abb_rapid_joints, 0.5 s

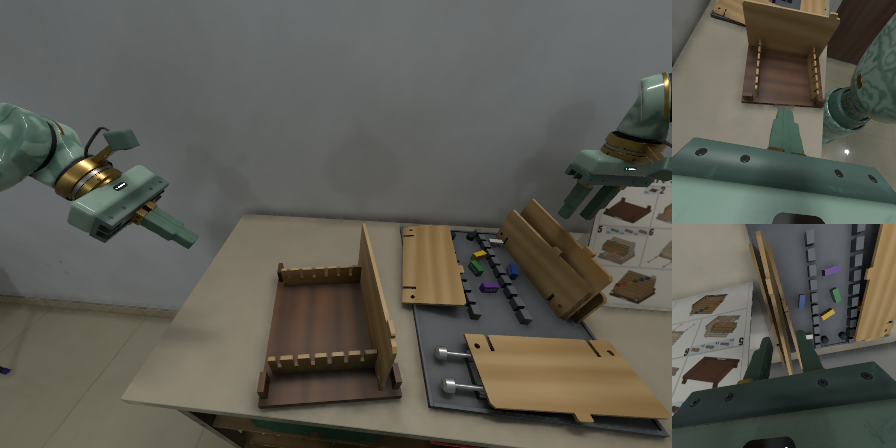R joints 116 54 -93 56 -131 125 -37, 593 -492 978, 0 1 -100, 7 100 1, 34. L joints 101 68 -75 103 159 -95 -32, 483 239 1005, -7 -70 -71, -100 9 0, 0. Torso joints 216. Base. Head 0 39. Camera 207 0 1260, 78 0 -63, 0 -100 0
T_ROB_R: MoveAbsJ [116.2,53.7,-93.0,55.8,-130.7,124.7,-37.4], vmax, fine, tool0;
T_ROB_R: g_MoveTo 33.7;
T_ROB_L: MoveAbsJ [100.5,68.2,-74.8,102.7,158.8,-94.8,-31.7], vmax, fine, tool0;
T_ROB_L: g_MoveTo 0.0;
Set_torso [215.7];
Set_base [0.0,0.0,0.0];
Set_head [0.1,39.0];

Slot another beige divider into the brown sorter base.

T_ROB_R: MoveAbsJ [116.2,53.2,-93.0,54.4,-131.3,124.4,-36.3], vmax, fine, tool0;
Set_base [0.1,-0.1,0.0];
